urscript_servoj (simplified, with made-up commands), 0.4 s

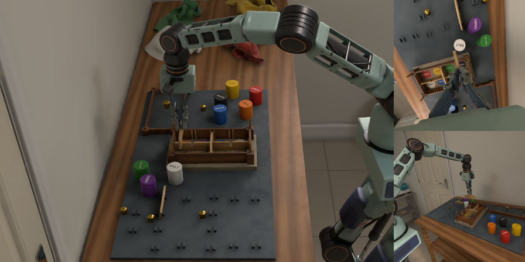R joints -10 47 -42 75 32 69 62, 612 -143 180, 3 0 -100, 99 -9 3, 5. Torso joints 388. Base. Camera 548 1333 1261, 1 -80 -60, -100 4 -7
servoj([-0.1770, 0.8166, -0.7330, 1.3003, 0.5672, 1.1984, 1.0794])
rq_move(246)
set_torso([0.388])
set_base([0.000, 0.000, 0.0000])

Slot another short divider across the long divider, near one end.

servoj([-0.0974, 0.8492, -0.7243, 1.3702, 0.5840, 1.1365, 0.9652])
rq_move(255)
set_base([0.000, 0.000, -0.0001])
